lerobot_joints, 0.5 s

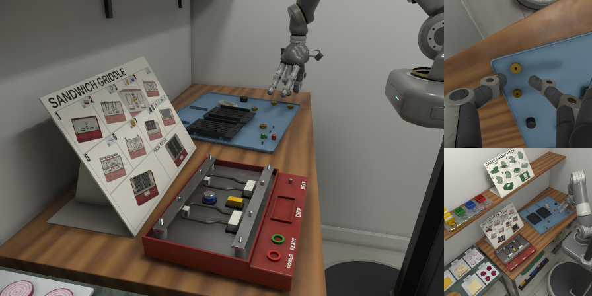R joints 30 37 -19 106 5 47 -136, 428 -381 948, -1 0 -100, 44 90 0, 36, tips 0 -31 176, 30 123 159, 0 28 178, -30 118 163. Torso joints 830. Base. Camera 403 980 1301, 20 -89 -42, -97 -23 3
{"j1.pos": 30.4, "j2.pos": 36.9, "j3.pos": -19.3, "j4.pos": 106.3, "j5.pos": 5.3, "j6.pos": 46.8, "j7.pos": -135.6, "grip.pos": 23, "thumb_x.pos": 0.0, "thumb_y.pos": -30.8, "thumb_z.pos": 175.6, "index_x.pos": 30.3, "index_y.pos": 123.0, "index_z.pos": 158.6, "middle_x.pos": 0.0, "middle_y.pos": 28.2, "middle_z.pos": 177.6, "ring_x.pos": -30.3, "ring_y.pos": 117.5, "ring_z.pos": 163.2, "t1.pos": 830.0, "forward.pos": 0.0, "left.pos": 0.0, "turn_left.pos": 0.0}

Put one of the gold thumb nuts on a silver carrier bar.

{"j1.pos": 31.5, "j2.pos": 38.6, "j3.pos": -18.5, "j4.pos": 105.7, "j5.pos": 6.5, "j6.pos": 44.7, "j7.pos": -135.8, "grip.pos": 23, "thumb_x.pos": 0.0, "thumb_y.pos": -30.6, "thumb_z.pos": 175.7, "index_x.pos": 30.3, "index_y.pos": 125.3, "index_z.pos": 157.2, "middle_x.pos": 0.0, "middle_y.pos": 28.5, "middle_z.pos": 177.6, "ring_x.pos": -30.3, "ring_y.pos": 121.0, "ring_z.pos": 159.7, "t1.pos": 830.0, "forward.pos": 0.0, "left.pos": 0.0, "turn_left.pos": 0.0}
